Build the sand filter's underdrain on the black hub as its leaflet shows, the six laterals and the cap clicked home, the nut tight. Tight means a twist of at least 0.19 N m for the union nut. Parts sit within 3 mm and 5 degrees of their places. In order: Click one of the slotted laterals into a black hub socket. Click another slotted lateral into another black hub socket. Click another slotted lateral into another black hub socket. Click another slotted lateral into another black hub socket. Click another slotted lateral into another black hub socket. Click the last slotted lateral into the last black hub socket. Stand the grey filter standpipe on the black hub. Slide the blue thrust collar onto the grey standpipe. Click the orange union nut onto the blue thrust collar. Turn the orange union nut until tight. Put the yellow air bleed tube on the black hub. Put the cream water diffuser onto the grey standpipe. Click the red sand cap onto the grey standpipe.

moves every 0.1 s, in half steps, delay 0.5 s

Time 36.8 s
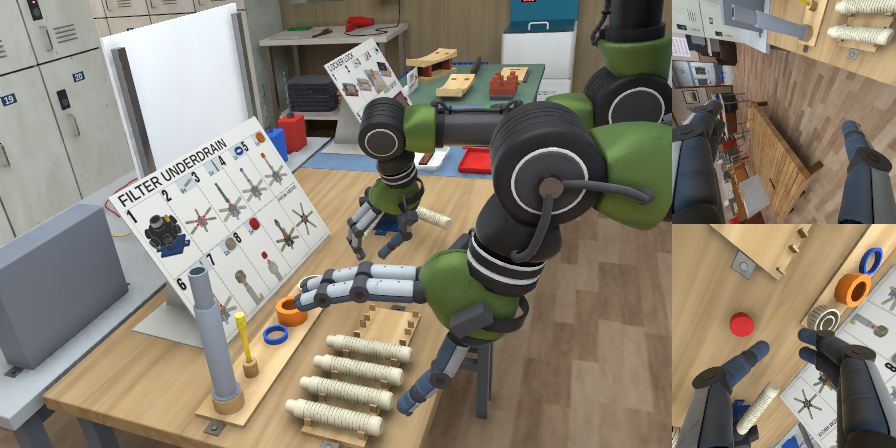C527 R505628467460592502415463462031t500475646i512523646m488524646e598564448 L499588356419556518555583488126t500575645i512426647m488426647e619548331

R490508409508450486500
R495504447505470493500
hold
hold
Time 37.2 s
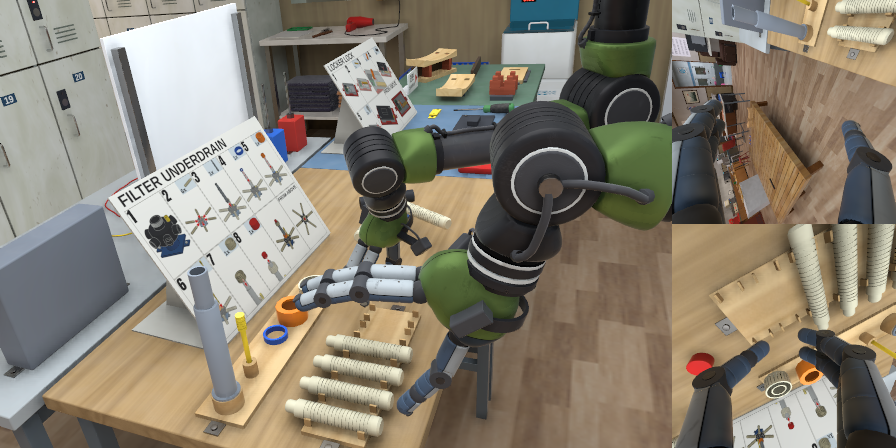C527 R502631440473596490441476423031t500475646i512523646m488524646e592564449 L499588356419556518555583488126t500575645i512426647m488426647e619548331

R501498497
hold
hold
hold
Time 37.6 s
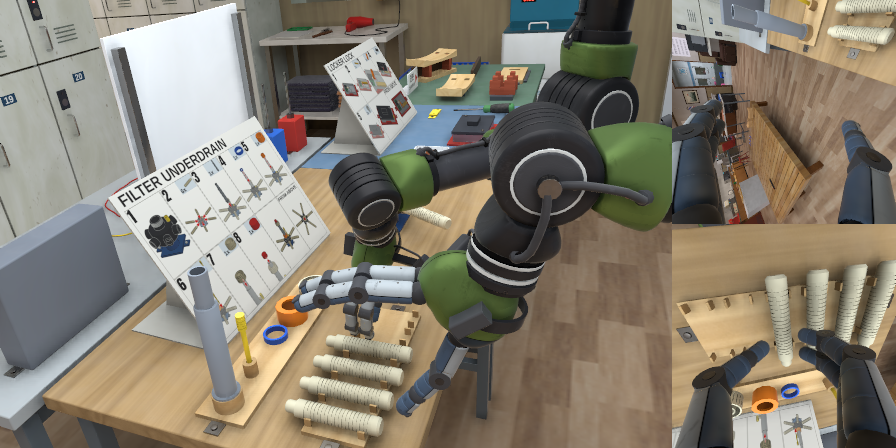C527 R501632425484598490463484409031t500475646i512523646m488524646e583564446 L499588356419556518555583488126t500575645i512426647m488426647e619548331

R500506500
R500514500
R500526500500502500500
R501534502
R501540502
R501540502
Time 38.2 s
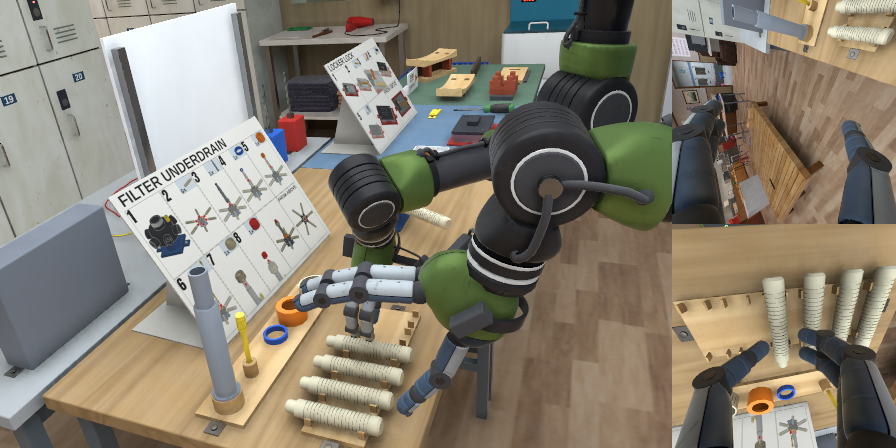C527 R501632424484598489464484408031t500475646i512523646m488524646e583564446 L499588356419556518555583488126t500575645i512426647m488426647e619548331

R502534499
R500524500
R502514499
hold
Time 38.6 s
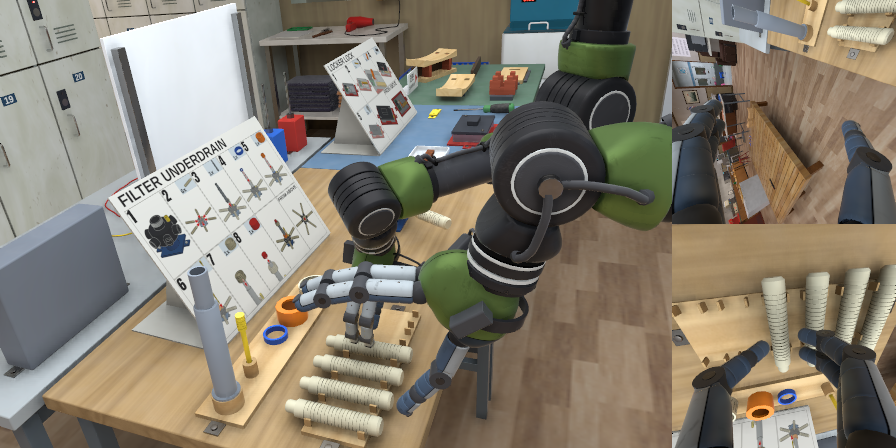C527 R500635424484598489463484408031t500475646i512523646m488524646e582564446 L499588356419556518555583488126t500575645i512426647m488426647e619548331

hold
hold
Rt500505500i500495500m500496500
hold
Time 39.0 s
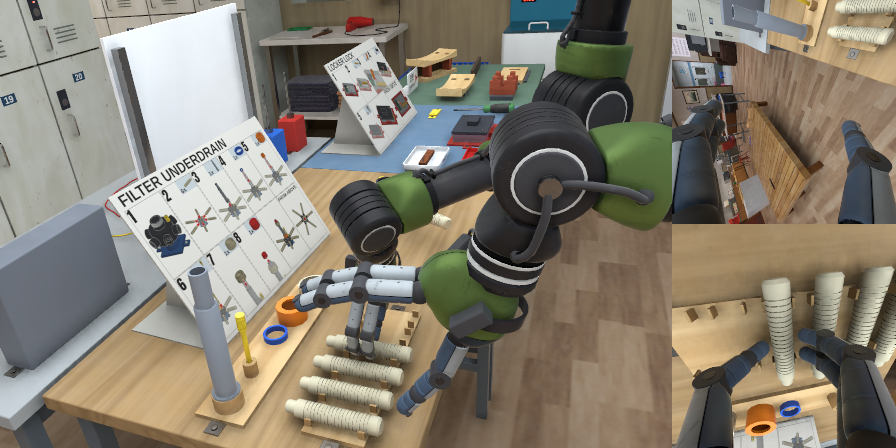C527 R500641424484598490463484408031t500475646i512523646m488524646e581564445 L499588356419556518555583488126t500575645i512426647m488426647e619548331

Rt500505500m500496500
Rt500505500i500495500m500496500
Rt500501500i500495500m500496500
Ri500501500m500496500
Rt500506498i500496499m500497499
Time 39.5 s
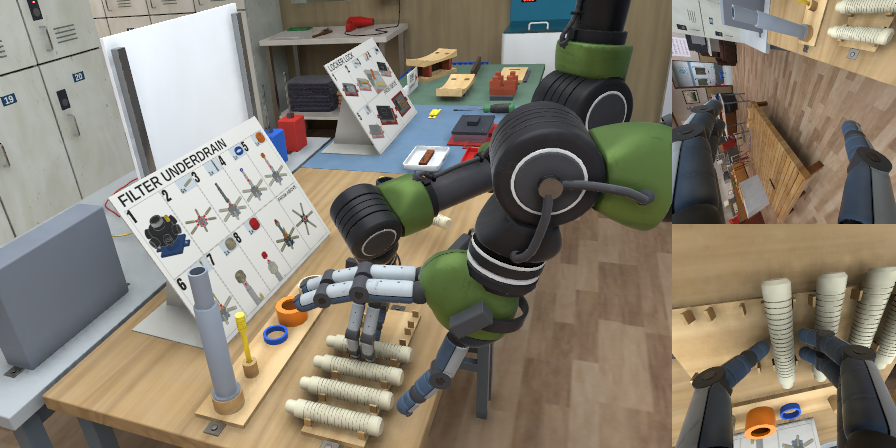C527 R500642424484598490463484408030t500476646i512523646m488523646e581564445 L499588356419556518555583488126t500575645i512426647m488426647e619548331

Rt500516494i500490496m500491497
Rt500524489i500482493m500485494
Rt500525488i500480492m500482493
R500494500
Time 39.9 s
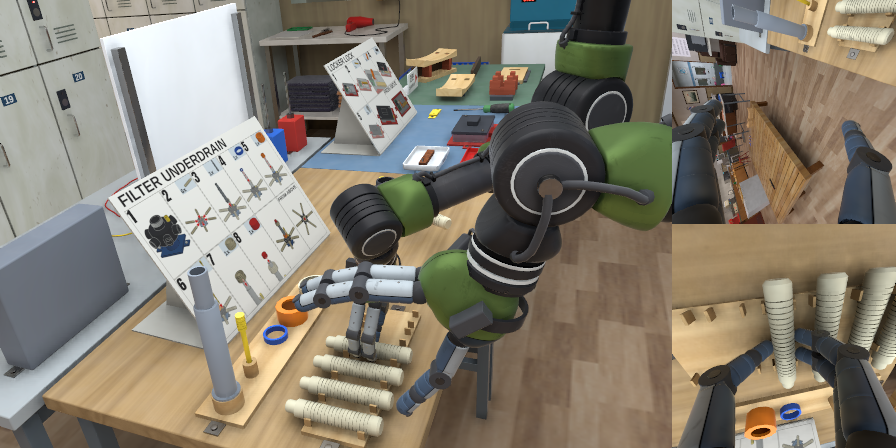C527 R500642424484598490463484408022t500480646i512519647m488519647e581564445 L499588356419556518555583488126t500575645i512426647m488426647e619548331

R500486500t500523489m500482492
R501474506499500498500
R504462516495498499500t500522490
R510456545488492500500
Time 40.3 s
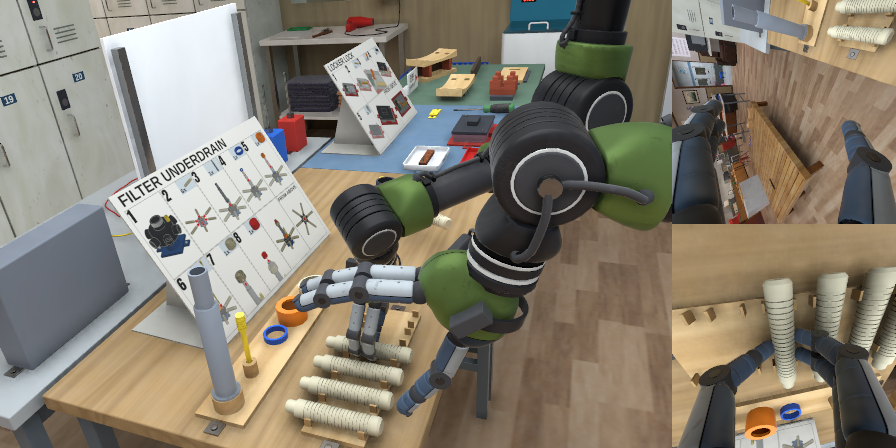C527 R501642424484598490463484408019t500482645i512518647m488518646e581564445 L499588356419556518555583488126t500575645i512426647m488426647e619548331

R519460586480486502500
R530464626477482504500
R542468654477480508500
R550466667482484513500
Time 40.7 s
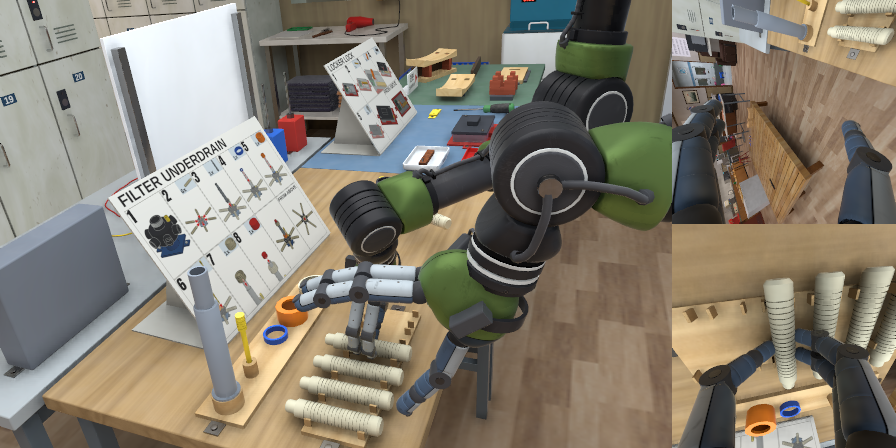C527 R500640425484598489463484408018t500483644i512518647m488518646e581564445 L499588356419556518555583488126t500575645i512426647m488426647e619548331

R557462672487488517500
R563456671495492519500
R567450669503494521500
R570448667512496521500
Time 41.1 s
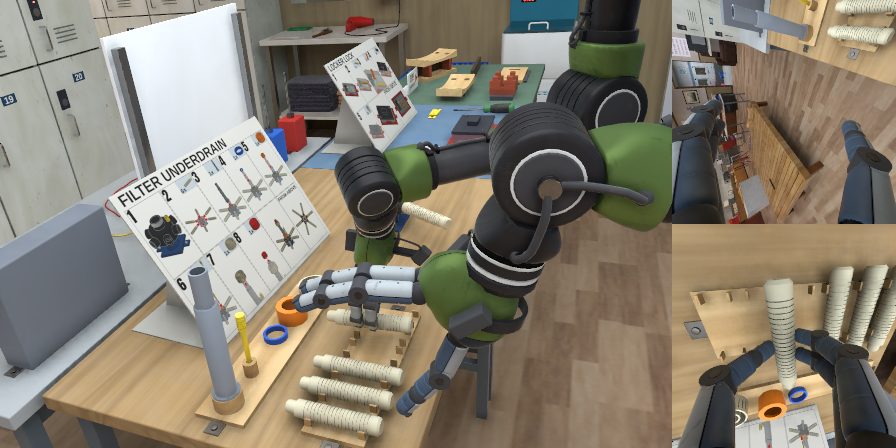C527 R502634435485597479469476408018t500483645i512518647m488518646e589564449 L499588356419556518555583488126t500575645i512426647m488426647e619548331

R574444665518496520500
R576446662523496517500
R580448660529494514500
R584454659532492507500
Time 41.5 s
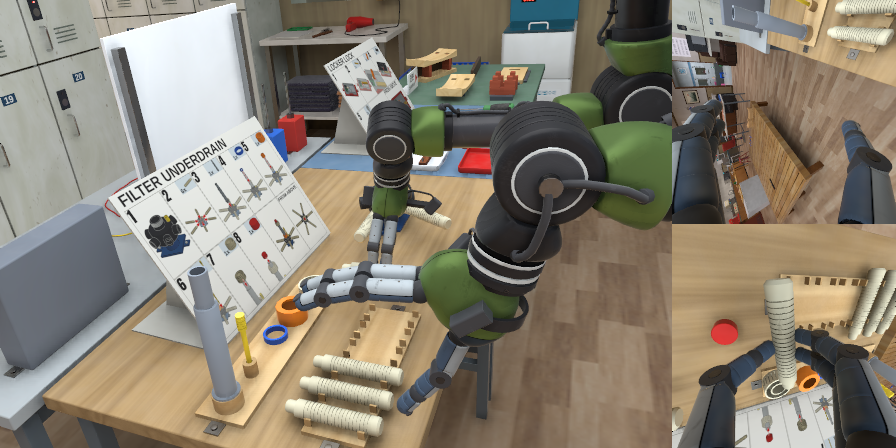C527 R510628462480593468478464409018t500483645i512518647m488518646e602564447 L499588356419556518555583488126t500575645i512426647m488426647e619548331

R588464659535490501500
R590484658536484495500
R591508655536480486500
R590538646532474479500
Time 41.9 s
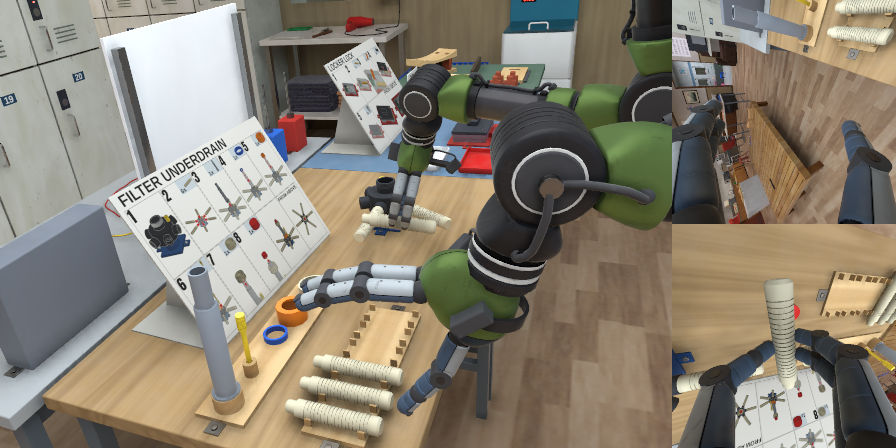C527 R521619489470592473485468406018t500483645i512518647m488518646e607562439 L499588356419556518554583488126t500575645i512426647m488426647e619548331

R586566635526470473500
R572584611518470471500
R548588581511476475500
R524576551505482481500
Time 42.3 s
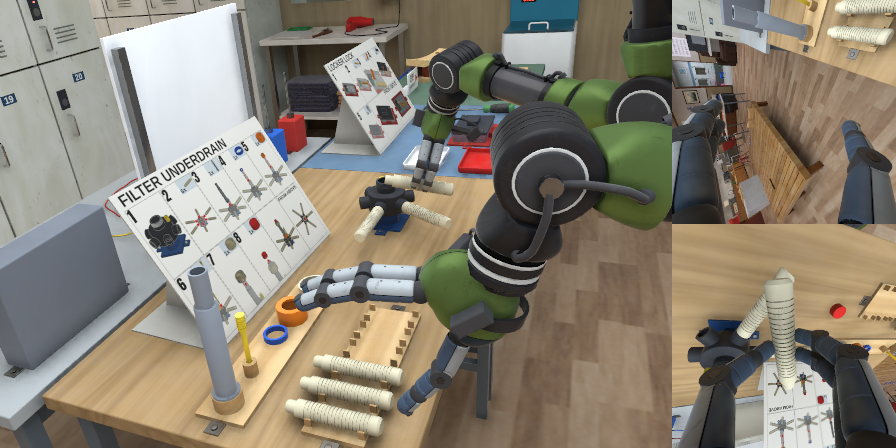C527 R535613514469594487491484402018t500483645i512518647m488518646e602563435 L499588356419556518555583488126t500575645i512426647m488426647e619548331

R505554525
R496530509
hold
R497504499
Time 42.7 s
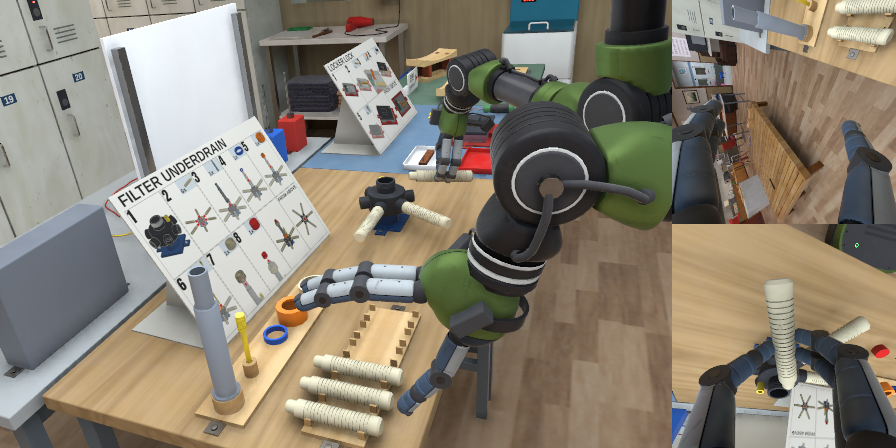C527 R549622536481598497506498400018t500483645i512518647m488518646e594564441 L499588356419556518555583488126t500575645i512426647m488426647e619548331

hold
hold
R500500500
hold
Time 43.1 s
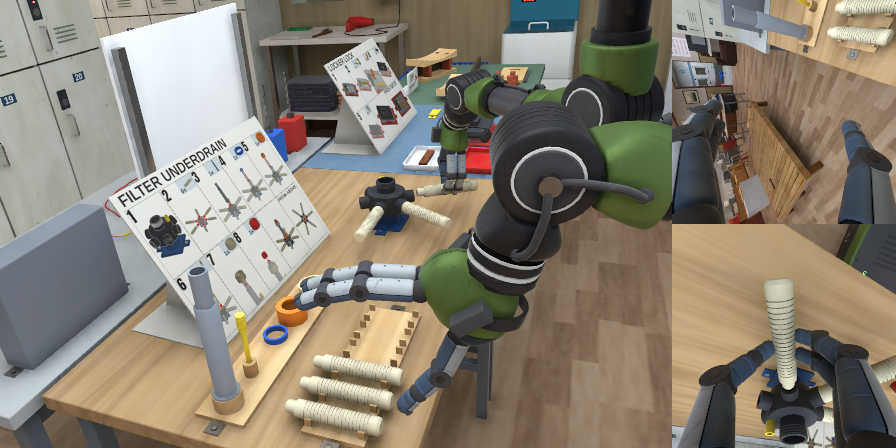C527 R551632543490599498513499401018t500483645i512518647m488518646e592564447 L499588356419556518555583488126t500575645i512426647m488426647e619548331

hold
R496500498i500479491m500481492
R491498496
R485498495502498499500
R481498495
R482498497
R485498497
